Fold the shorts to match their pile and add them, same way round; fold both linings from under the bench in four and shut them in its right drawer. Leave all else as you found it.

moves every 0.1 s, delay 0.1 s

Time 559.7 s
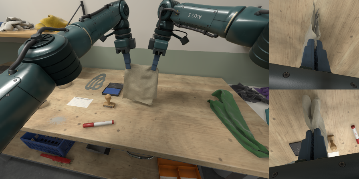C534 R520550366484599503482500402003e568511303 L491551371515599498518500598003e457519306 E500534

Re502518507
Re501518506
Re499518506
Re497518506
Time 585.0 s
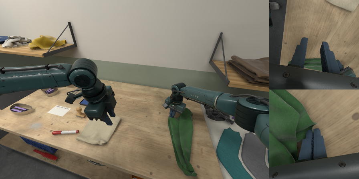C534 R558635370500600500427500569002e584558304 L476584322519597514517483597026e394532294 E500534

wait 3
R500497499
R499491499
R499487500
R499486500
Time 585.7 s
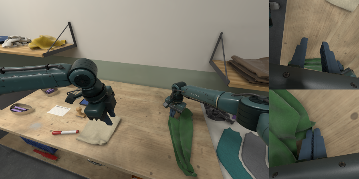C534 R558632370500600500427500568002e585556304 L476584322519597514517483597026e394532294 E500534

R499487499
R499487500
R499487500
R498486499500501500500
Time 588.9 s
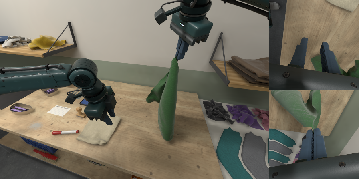C534 R539527346509593536469468590002e592505290 L476584322519597514517483597026e394532294 E500534

R495468492503504501500e492476487
R496467491504505501500e491477486
R496467491504505501500e491477485
R497466491504505501500e490476483
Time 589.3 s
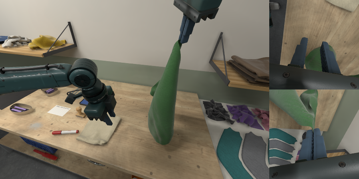C534 R537512342510591540476463590002e589494284 L476584322519597514517483597026e394532294 E500534

R497467491504504501500e489477483
R496468491504504501500e489481486
R496467492504505501500e488483488
R496467492504505501500e486481485
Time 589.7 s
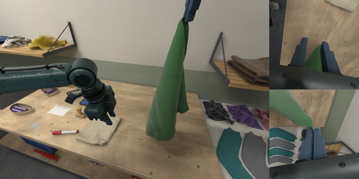C534 R535500339511589544481458589002e585487279 L476584322519597514517483597026e394532294 E500534

R496467491504504501500e485483484
R496469491504504501500e486487488
R498482495
R499494499501501500500
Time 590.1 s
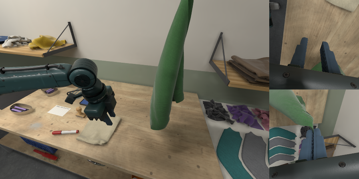C534 R534487335512587548488453587002e579480273 L476584322519597514517483597026e394532294 E500534

hold
hold
hold
hold
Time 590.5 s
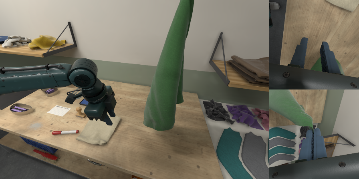C534 R534486335513586549488453587002e578479273 L476584322519597514517483597026e394532294 E500534

hold
hold
hold
hold
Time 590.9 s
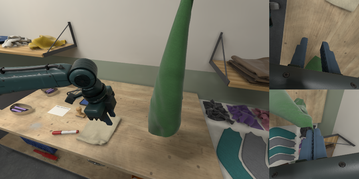C534 R534486335513586549488453587002e578479273 L476584322519597514517483597026e394532294 E500534

hold
hold
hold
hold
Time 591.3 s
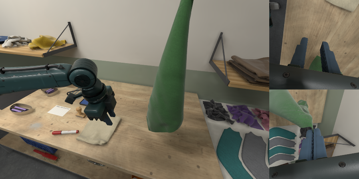C534 R534486335513586549488453587002e578479273 L476584322519597514517483597026e394532294 E500534

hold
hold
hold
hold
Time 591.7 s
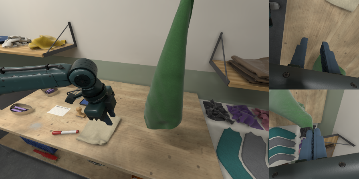C534 R534486335513586549488453587002e578479273 L476584322519597514517483597026e394532294 E500534

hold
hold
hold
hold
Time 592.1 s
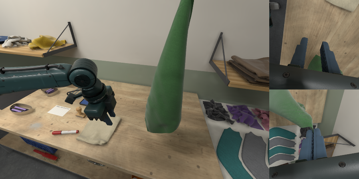C534 R534486335513586549488453587002e578479273 L476584322519597514517483597026e394532294 E500534

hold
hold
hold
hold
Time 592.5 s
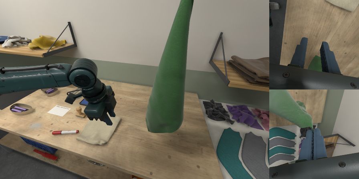C534 R534486335513586549488453587002e578479273 L476584322519597514517483597026e394532294 E500534

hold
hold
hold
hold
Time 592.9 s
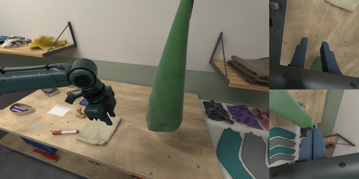C534 R534486335513586549488453587002e578479273 L476584322519597514517483597026e394532294 E500534

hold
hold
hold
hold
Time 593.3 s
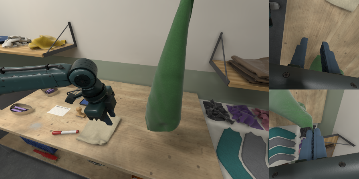C534 R534486335513586549488453587002e578479273 L476584322519597514517483597026e394532294 E500534

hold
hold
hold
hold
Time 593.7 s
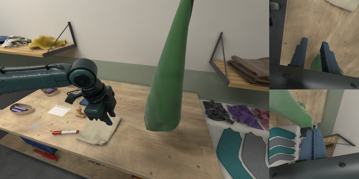C534 R534486335513586549488453587002e578479273 L476584322519597514517483597026e394532294 E500534

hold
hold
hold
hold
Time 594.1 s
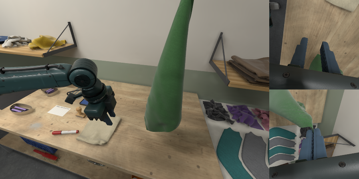C534 R534486335513586549488453587002e578479273 L476584322519597514517483597026e394532294 E500534

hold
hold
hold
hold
